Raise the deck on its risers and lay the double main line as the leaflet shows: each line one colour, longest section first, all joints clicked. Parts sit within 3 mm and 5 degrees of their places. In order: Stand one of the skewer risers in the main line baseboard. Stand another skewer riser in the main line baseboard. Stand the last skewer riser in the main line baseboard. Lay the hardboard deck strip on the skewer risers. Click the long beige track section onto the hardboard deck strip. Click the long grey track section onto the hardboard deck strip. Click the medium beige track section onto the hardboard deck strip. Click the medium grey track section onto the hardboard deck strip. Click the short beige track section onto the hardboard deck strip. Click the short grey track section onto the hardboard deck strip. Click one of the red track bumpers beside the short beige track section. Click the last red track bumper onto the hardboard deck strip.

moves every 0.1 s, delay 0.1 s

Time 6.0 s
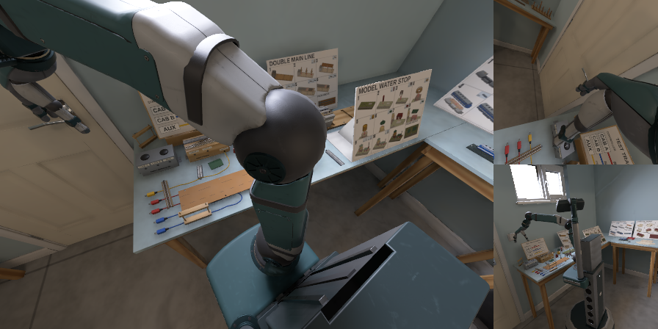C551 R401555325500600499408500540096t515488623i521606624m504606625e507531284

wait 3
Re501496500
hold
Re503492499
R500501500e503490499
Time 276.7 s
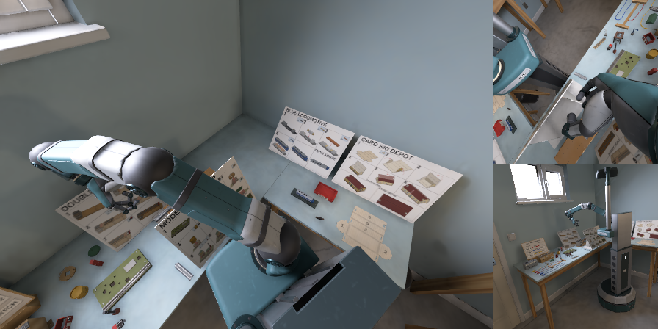C551 R409626319583546530487570429019t517523607i517572608m506543574e452567300

R501499494511515496500
R501499494511515496500
R501499494511515497500
R501499494512515497500
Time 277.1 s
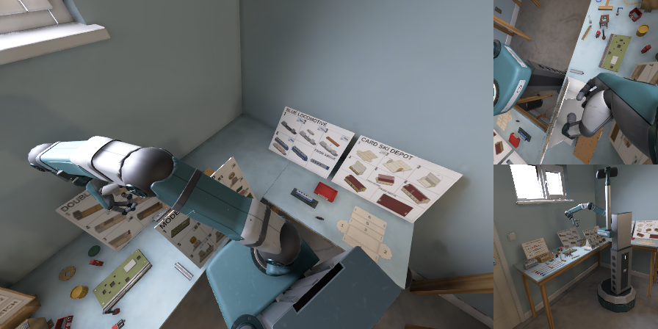C551 R410625315592536516477583449019t517523607i517572608m506543574e452567299

R502499494512515497500
R502499494511515497500
R502499495511515497500
R502500495511515497500
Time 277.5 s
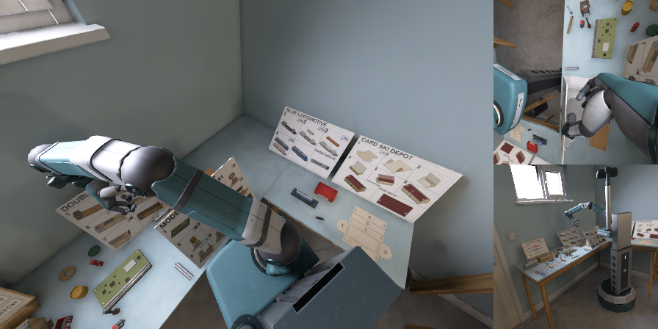C551 R411624312595530501472591469019t517523607i517572608m506543574e453565299

R502500495511514497500
R502500495510514497500
R502500495509512497500
R502499496508510498500
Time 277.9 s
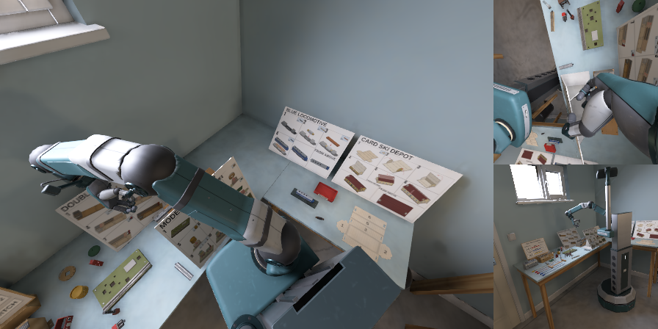C551 R412624309595526485472596490019t517523607i517572608m506543574e454564298

R501499497506508498500
R501500498505507499500
R501501499503504499500
hold
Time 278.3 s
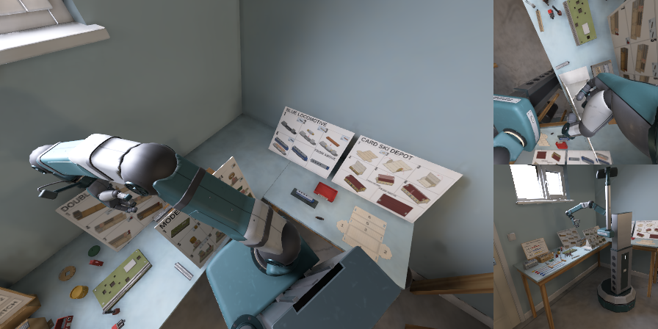C551 R412624308594525477474597501019t517523607i517572608m506543574e455563298

hold
hold
B500500498
B500500491
B500500481
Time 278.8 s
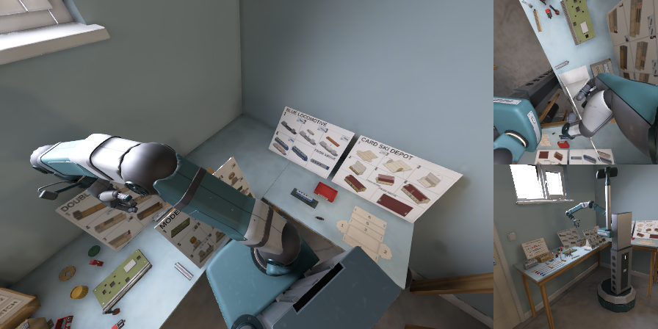C551 R412624308594525476475597502019t517523607i517572608m506543574e455563298

B500500470
R501500502 B500500460
B500500451
B500500444
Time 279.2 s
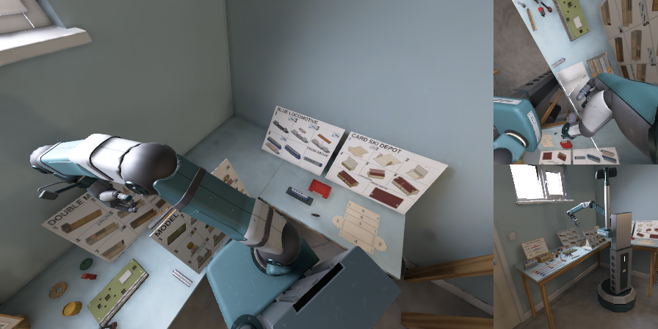C551 R412624308594525476475597502019t517523607i517572608m506543574e455563298

R500499501 B500500437
R500499501 B500500431
B500500425
R501500501 B500500422
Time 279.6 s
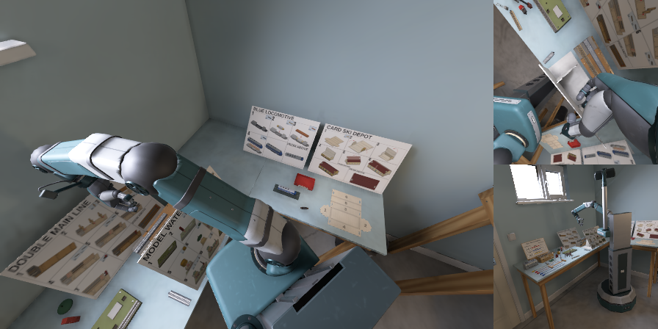C551 R412624308594525476475597502019t517523607i517572608m506543574e456563301

B500500419
B500500418
B500500418
B500500420
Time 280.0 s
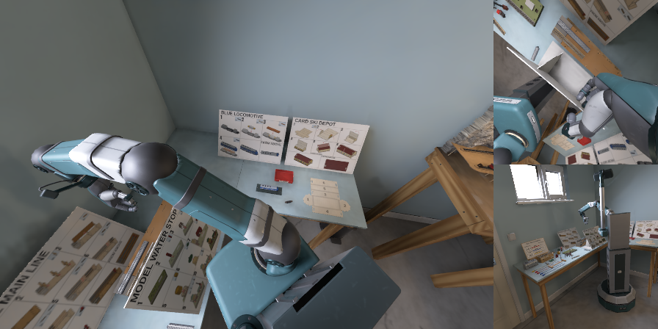C551 R412624308594525476475597502019t517523607i517572608m506543574e455563298

B500500422
B500500426
B500500432
B500500438
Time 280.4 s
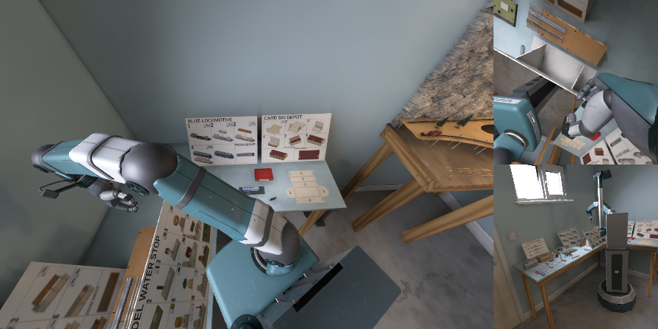C551 R412624308594525476475597502019t517523607i517572608m506543574e455563298

B500500446
R500500499 B500500454
B500500463
B500500472
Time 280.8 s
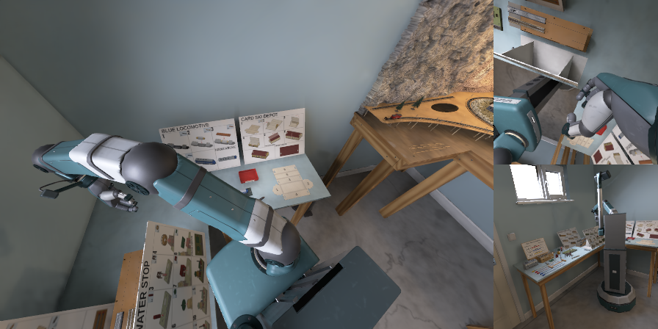C551 R412624308594525476475597502019t517523607i517572608m506543574e455563299

R500500499 B500500482
B500500492
R499500498
hold
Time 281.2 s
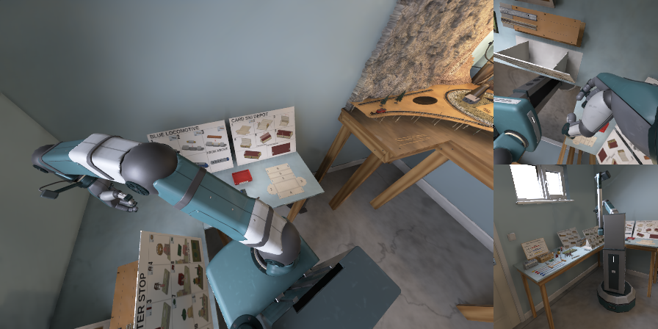C551 R412624308594525476475597502019t517523607i517572608m506543574e455563298

hold
hold
hold
B497500499
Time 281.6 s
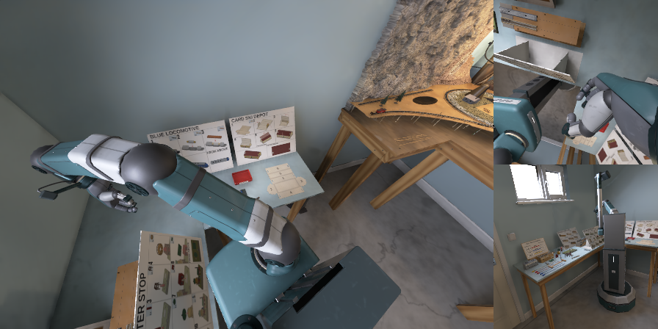C551 R412624307594525476475597502019t517523607i517572608m506543574e454563298

B492500499
B486500498
B481500497
B475500496
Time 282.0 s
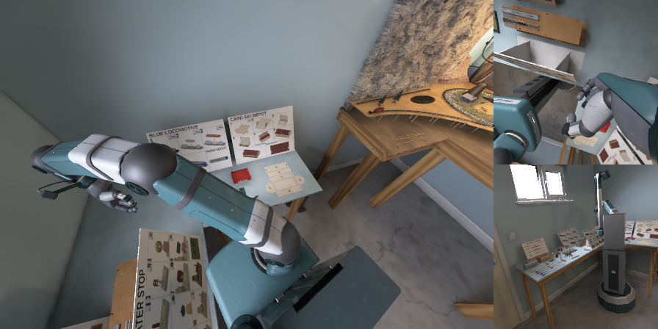C551 R412624308594525476475597502019t517523607i517572608m506543574e454563299

B469500495
B463500494
B458500493
B453500492
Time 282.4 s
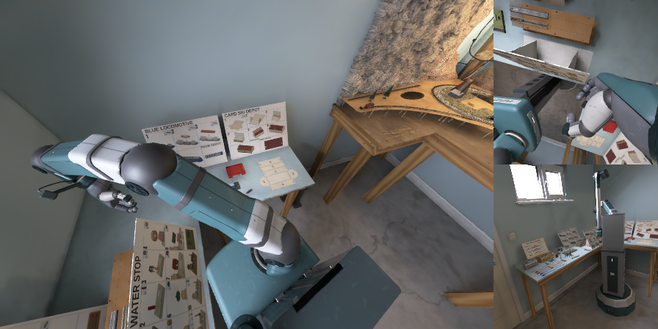C551 R412624308594525476475597502019t517523607i517572608m506543574e455563298

B448501492
B444501491
B440500492
B437500493
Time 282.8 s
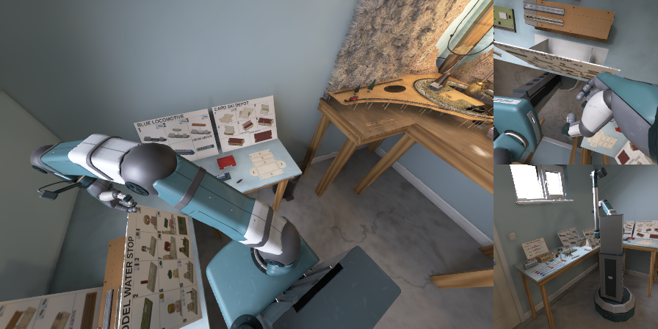C551 R412624308594525476475597502019t517523607i517572608m506543574e455563298

B434501490
B431501488
B429501490
B427501491
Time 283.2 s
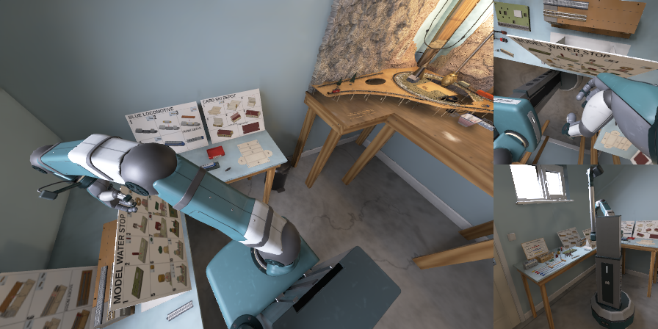C551 R412624308594525476475597502019t517523607i517572608m506543574e454563298

B425501490
B425501490
B425501489
B425501489
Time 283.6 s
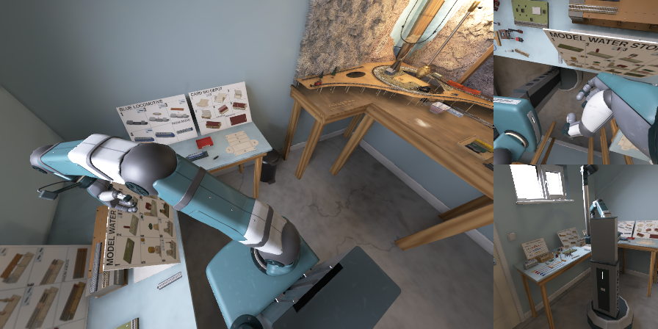C551 R412624308594525476475597502019t517523607i517572608m506543574e452563301

B425501490
B427501490
B429501490
B430501490
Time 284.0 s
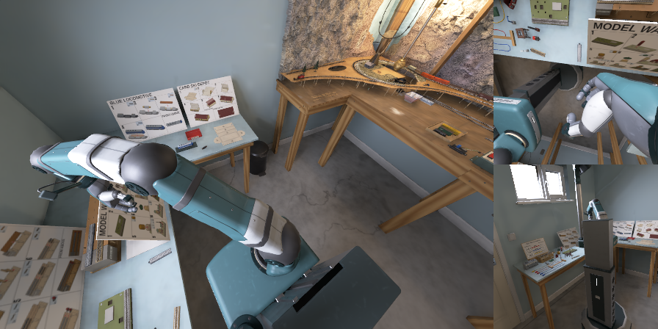C551 R412624308594525476475597502019t517523607i517572608m506543574e454563298

B433500491
B436500492
B440500491
B443501490
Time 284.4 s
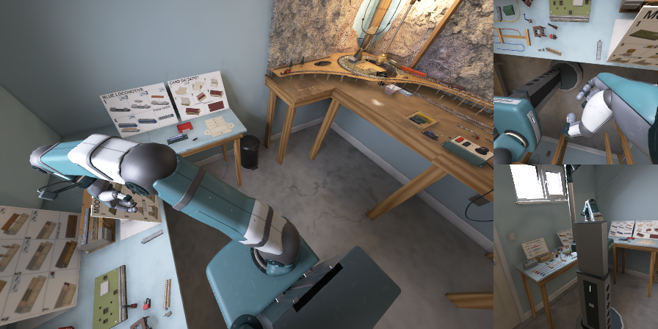C551 R412624308594525476475597502019t517523607i517572608m506543574e453563301

B448501491
B452500493
B457500496
B462500495
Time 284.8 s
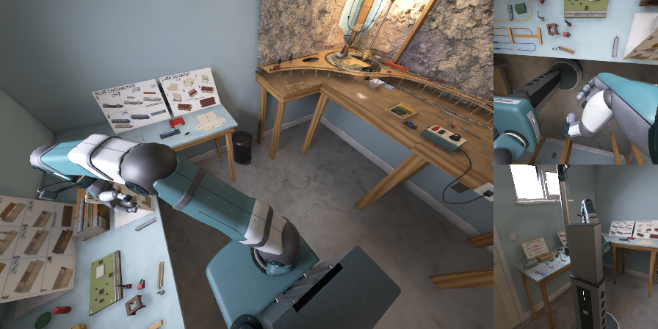C551 R412624308594525476475597502019t517523607i517572608m506543574e453563300

B468500494
B473500495
B479500496
B485500498
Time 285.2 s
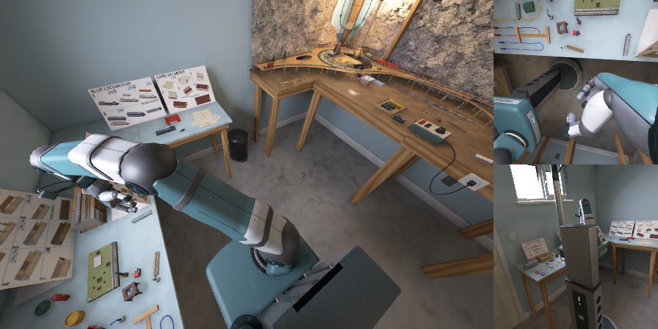C551 R412624308594525476475597502019t517523607i517572608m506543574e454563299

B491500499
hold
hold
hold
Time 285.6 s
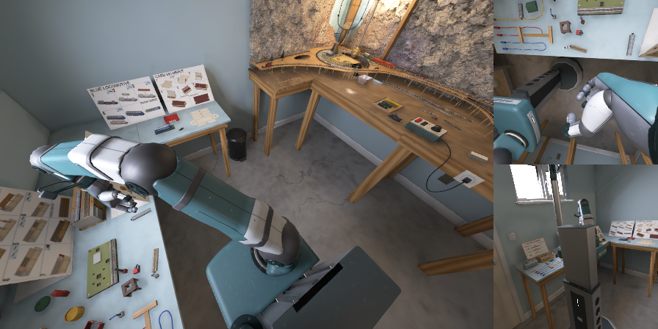C551 R412624308594525476475597502019t517523607i517572608m506543574e455563298

R499500500502503499500
R499500499504506499500
R498500499506508498500
R498500498508511498500
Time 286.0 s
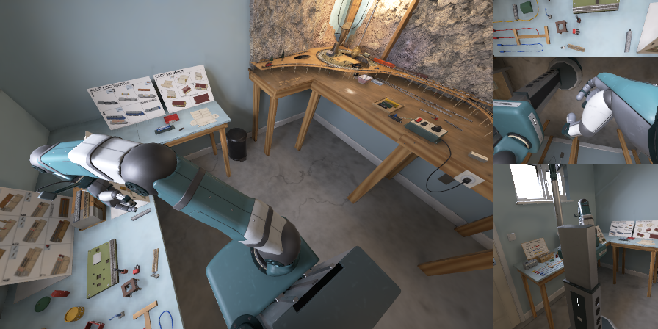C551 R411624307592525471477597509019t517523607i517572608m506543574e454563298

R497500498510513497500
R497500497511514497500
R497500498511514497500
R497500498511514497500
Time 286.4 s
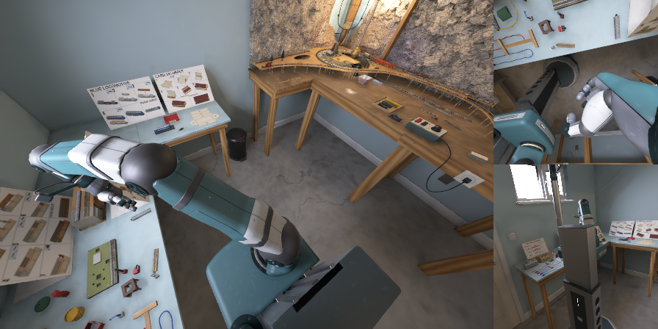C551 R410624306587526459484595526019t517523607i517572608m506543574e454563298

R497500497511514497500
R496500497511514497500
R496501497511514496500
R497501497511514496500
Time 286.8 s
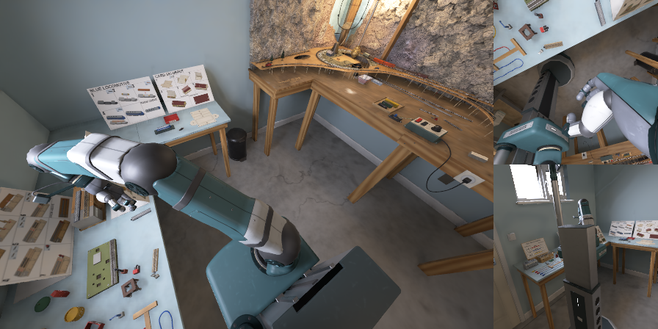C551 R408624304578530446495590543019t517523607i517572608m506543574e454563298

R497501497511514497500
R497501496512514497500
R497501496512514497500
R497501496511514497500
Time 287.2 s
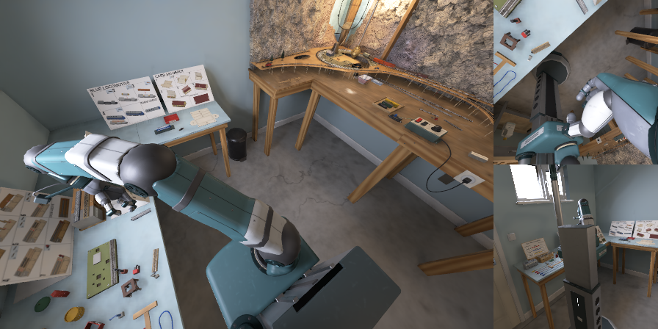C551 R406625302568536436511581557019t517523607i517572608m506543574e454563298

R497501497511514497500
R497502496512514497500
R497502495512514497500
R497503495512513497500
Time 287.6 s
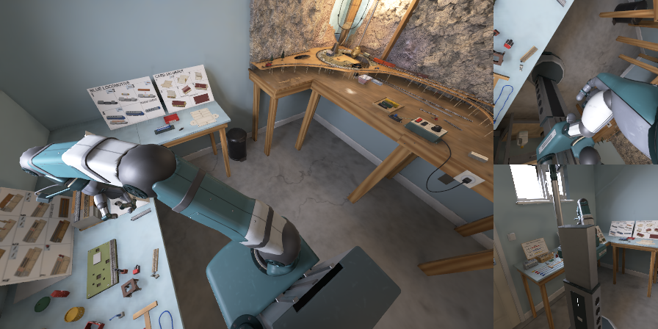C551 R404627300554546429529568567019t517523607i517572608m506543574e455562296

R497503495512513497500
R497504495512513497500
R498504495512513497500
R498505495512514497500
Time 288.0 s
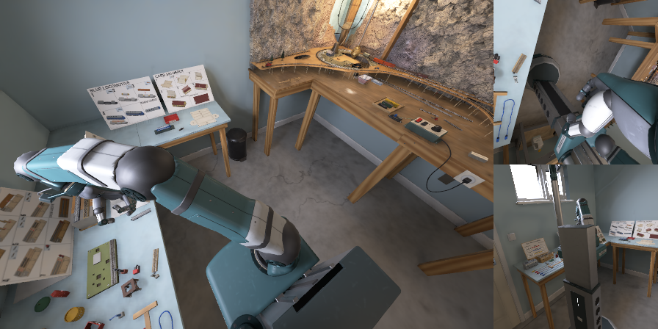C551 R402629298542556429546554570019t517523607i517572608m506543574e455561294

R497505495512514497500
R497506495512513497500
R497507494512513498500
R497508494512513498500
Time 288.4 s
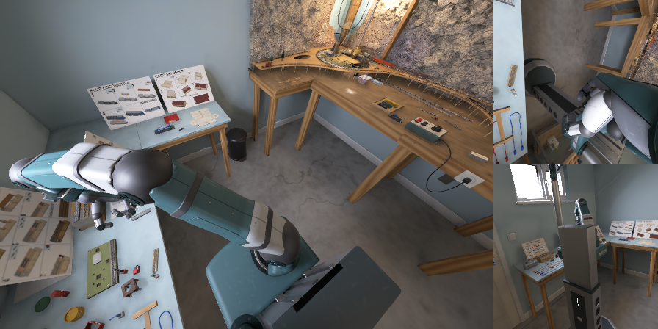C551 R400632296531567433562539568019t517523607i517572608m506543574e454561293

R497509494513513498500
R497511493513513498500
R497512493513513498500
R497514494513513497500
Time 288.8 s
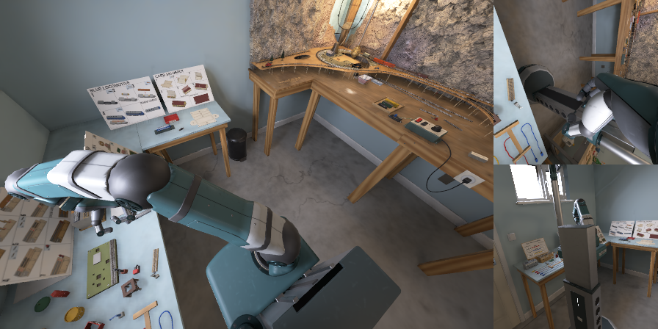C551 R399637293521579442576525560019t517523607i517572608m506543574e453562290

R496516494513513498500
R496519493513513498500
R497522493513513498500
R497527493513513499500
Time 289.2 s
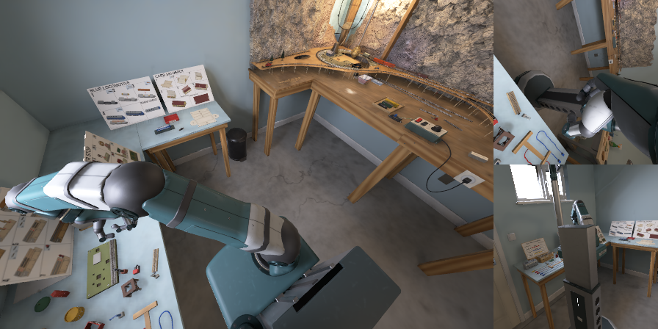C551 R397644291514587453586513549019t517523607i517572608m506543574e451564288

R497534493513513499500
R496540493512512499500
R497547493511511499500
R498550495509509500500
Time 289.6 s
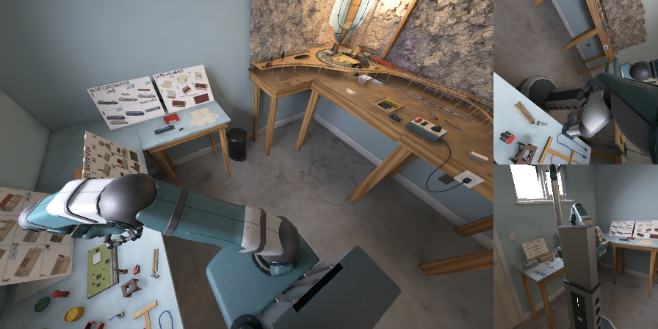C551 R395662288508595469595502532019t517523607i517572608m506543574e445573285

R499547497506506500500
R499541498504504500500
R499534499
R500528500501501500500
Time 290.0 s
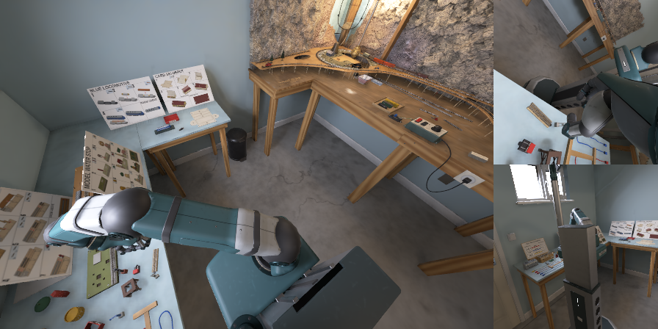C551 R394679287507597475597500526019t517523607i517572608m506543574e441581284

R500520500
R501514500
R500507500
hold
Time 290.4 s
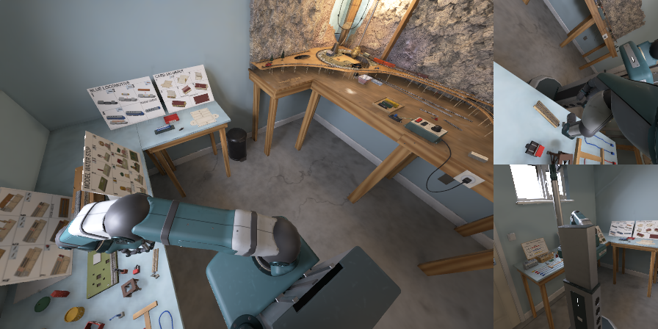C551 R394687287507597475597499526019t517523607i517572608m506543574e439587284

R500500500
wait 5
R501500499
hold
hold
